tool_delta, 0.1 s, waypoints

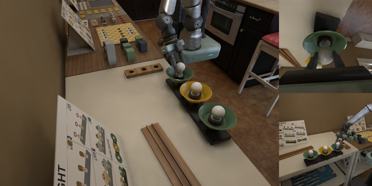R 180 484 741, 35 82 -46, 79 0 61, 42. Base. Camera 1424, -2 65 76, 100 3 0

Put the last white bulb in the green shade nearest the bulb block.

R500500500500500500522 B500500500
